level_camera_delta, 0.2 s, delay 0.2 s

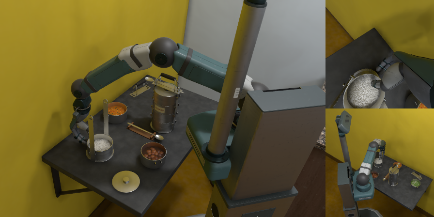R -223 916 957, 53 82 -23, -76 58 31, 30, tips 15 24 124, 21 69 125, 4 69 125. Base. Camera 964, 6 60 80, 100 -9 0

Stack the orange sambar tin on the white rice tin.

R501488499500500500502t500500500i500502500m500502500 B500500500
